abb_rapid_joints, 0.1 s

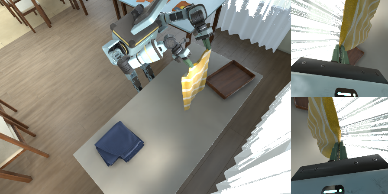R joints 136 23 -83 72 -94 79 -42, 631 -94 539, 63 22 -74, 76 1 65, 4. L joints 133 21 -78 72 -100 86 -41, 630 98 538, 64 -14 -76, -77 0 -64, 4. Torso joints 470. Base. Camera 1017 -766 1404, -43 32 -84, 72 69 -11
T_ROB_R: MoveAbsJ [135.6,22.6,-82.9,72.5,-93.6,79.0,-42.3], vmax, fine, tool0;
T_ROB_R: g_MoveTo 4.2;
T_ROB_L: MoveAbsJ [133.2,20.7,-78.0,71.7,-99.9,85.7,-40.7], vmax, fine, tool0;
T_ROB_L: g_MoveTo 4.4;
Set_torso [470.3];
Set_base [0.0,0.0,0.0];

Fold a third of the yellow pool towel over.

T_ROB_R: MoveAbsJ [134.7,22.5,-83.3,71.8,-95.3,76.7,-42.9], vmax, fine, tool0;
T_ROB_R: g_MoveTo 4.6;
T_ROB_L: MoveAbsJ [132.4,20.7,-78.6,71.6,-102.3,83.0,-41.0], vmax, fine, tool0;
T_ROB_L: g_MoveTo 4.6;
Set_base [0.0,0.1,0.0];
